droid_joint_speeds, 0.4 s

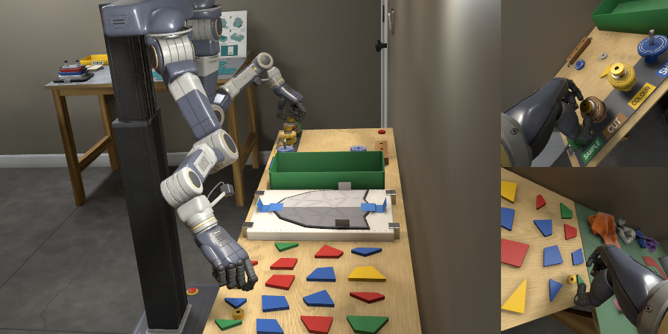R joints 55 45 43 58 2 -73 -58, 300 -717 74, 0 0 -100, 81 -58 0, 24, tips 16 20 106, 17 74 108, 6 44 74, -10 40 66, -22 39 60. L joints 83 -3 -33 114 -147 95 118, 343 334 90, 0 0 -100, -94 34 0, 24, tips 16 -19 107, 17 -71 108, 6 -43 74, -10 -40 65, -22 -39 58. Torso joints 649. Base. Camera 536 -1764 775, -16 91 -38, 99 14 -8

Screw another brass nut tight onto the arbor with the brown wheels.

[-0.01, -0.01, 0.00, 0.02, 0.00, -0.01, 0.00, 0.75, 0.000, 0.000, 0.000, 0.000, 0.000, 0.000, 0.000, 0.000, 0.000, 0.000, 0.000, 0.000, 0.000, 0.000, 0.000, 0.01, 0.00, 0.01, 0.00, 0.01, 0.01, -0.01, 0.82, 0.008, -0.010, 0.001, 0.000, 0.003, 0.000, 0.000, 0.000, 0.000, 0.000, 0.000, 0.004, 0.002, 0.000, 0.004, 0.000, 0.000, 0.000, 0.000]
